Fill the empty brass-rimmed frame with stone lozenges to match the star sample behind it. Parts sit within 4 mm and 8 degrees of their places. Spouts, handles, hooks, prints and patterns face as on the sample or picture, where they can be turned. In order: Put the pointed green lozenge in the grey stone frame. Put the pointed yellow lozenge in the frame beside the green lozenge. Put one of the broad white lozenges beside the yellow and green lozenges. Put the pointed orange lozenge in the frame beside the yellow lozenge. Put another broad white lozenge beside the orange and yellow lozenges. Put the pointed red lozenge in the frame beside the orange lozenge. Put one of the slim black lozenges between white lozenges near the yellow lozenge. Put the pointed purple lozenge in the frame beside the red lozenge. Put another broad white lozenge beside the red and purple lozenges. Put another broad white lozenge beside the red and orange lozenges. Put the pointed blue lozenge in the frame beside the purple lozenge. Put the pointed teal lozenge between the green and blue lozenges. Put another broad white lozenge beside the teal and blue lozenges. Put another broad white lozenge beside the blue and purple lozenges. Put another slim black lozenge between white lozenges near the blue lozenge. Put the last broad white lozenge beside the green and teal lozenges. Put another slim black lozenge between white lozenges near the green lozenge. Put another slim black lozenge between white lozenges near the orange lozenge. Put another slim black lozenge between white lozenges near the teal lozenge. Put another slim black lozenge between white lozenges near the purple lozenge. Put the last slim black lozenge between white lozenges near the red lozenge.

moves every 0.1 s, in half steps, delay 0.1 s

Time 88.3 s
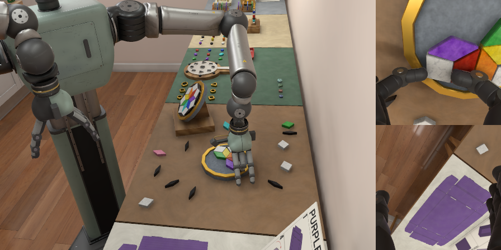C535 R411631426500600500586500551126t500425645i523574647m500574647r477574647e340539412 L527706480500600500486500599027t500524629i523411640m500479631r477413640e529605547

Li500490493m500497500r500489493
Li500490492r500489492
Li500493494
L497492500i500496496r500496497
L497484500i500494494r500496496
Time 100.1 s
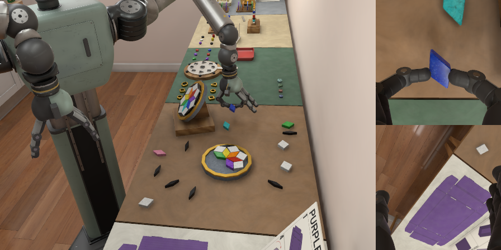C535 R411631427500600500586500551126t500425645i523574647m500574647r477574647e340539411 L529700561507600497406508534020t500521629i523406637m500484631r477407637e492579610

L478494399500522500500i500503502m500505498e552530463
L478498399500522500500e559536452
L477498401500520500500e560534447
L476498399500520500500i500503502e562536437
L477498401500522500500
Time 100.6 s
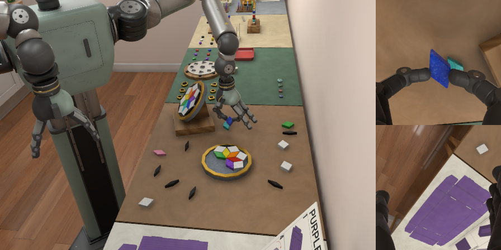C535 R411631426500600500586500551126t500425645i523574647m500574647r477574647e340539412 L524699534506600496415507552019t500521629i523409638m500484631r477406637e505586600

L477496398500522500500
L477496401500522500500
L477498401500522500500
L478498402500520500500
L477498401500522500500
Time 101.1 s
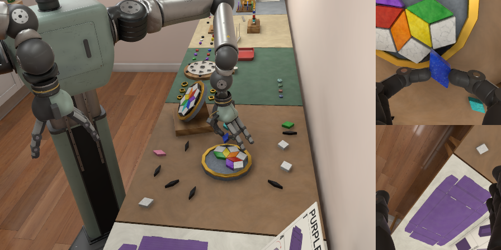C535 R411631426500600500586500551126t500425645i523574647m500574647r477574647e340539412 L518699507505600495427507568019t500521629i523411639m500484631r477406637e520596579

L478502405499522498500e531528404
L478506412499522498500
L483512431500522500500
L487518454500520500500
L492512478499512498500
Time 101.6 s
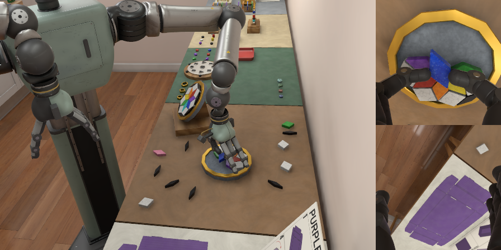C535 R411631426500600500586500551126t500425645i523574647m500574647r477574647e340539412 L514701484504600495443507582019t500521629i523411639m500484631r477406637e528604555

L496502495
hold
hold
hold
L497502500501500502500
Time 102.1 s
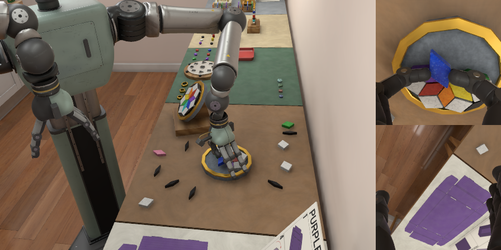C535 R411631427500600500586500551126t500425645i523574647m500574647r477574647e340539412 L513702482504600494446508584019t500521629i523411639m500484631r477406637e528605552

L496506501
L496508501
L497508503
L498506504
L499504506
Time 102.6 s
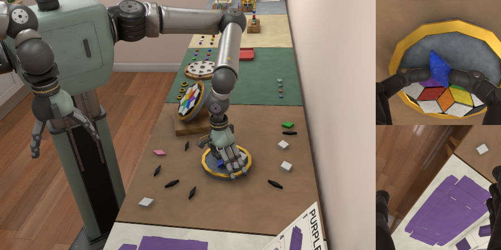C535 R411631426500600500586500551126t500425645i523574647m500574647r477574647e340539412 L513704482504600494446507584019t500521629i523411639m500484631r477406637e528606552

L501504504
L498504501
L497504500
L497504500
L497502503
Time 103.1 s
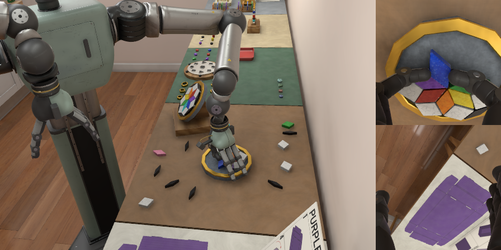C535 R411631426500600500586500551126t500425645i523574647m500574647r477574647e340539412 L513706483504600494446507584019t500521629i523411639m500484631r477406637e528607552

L497500503
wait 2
Lt500498499m500502499
Lt500501500m500501500
Lm500499500
hold
